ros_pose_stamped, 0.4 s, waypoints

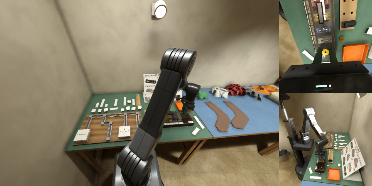R 404 -405 116, 0 0 -100, 100 -1 0, 22. Base. Camera -82 -8 704, 79 -6 -61, -7 -100 0
pose: {position: {x: 0.4038, y: -0.4050, z: 0.1156}, orientation: {x: -0.710, y: -0.704, z: 0.002, w: 0.000}}
gripper: {position: 0.0224}
base: {forward: 0.0000, left: 0.0000, turn_left: 0.000}

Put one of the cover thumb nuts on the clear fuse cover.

pose: {position: {x: 0.4037, y: -0.4058, z: 0.1138}, orientation: {x: -0.904, y: -0.427, z: 0.001, w: 0.001}}
gripper: {position: 0.0164}
base: {forward: 0.0000, left: 0.0001, turn_left: 0.000}
